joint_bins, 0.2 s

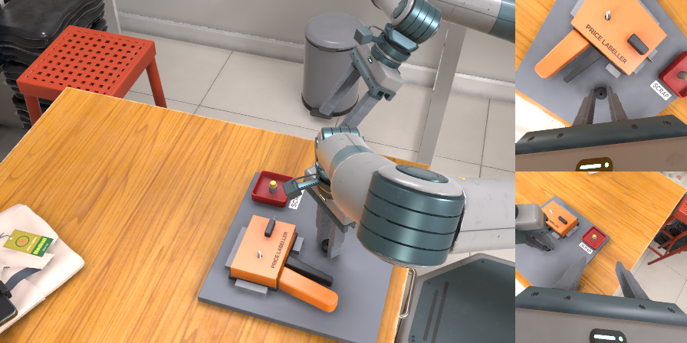R joints 90 13 -68 125 -110 99 70, 514 79 158, 44 32 -84, 58 -81 0, 70. L joints -42 134 34 132 -76 57 119, 449 285 32, 0 0 -100, 79 -61 0, 27. Torso joints 519. Camera 283 1009 1006, 27 -63 -72, -93 -38 -2

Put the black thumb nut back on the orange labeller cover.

128 128 128 128 128 128 128 140 130 128 128 128 131 129 129 32 128
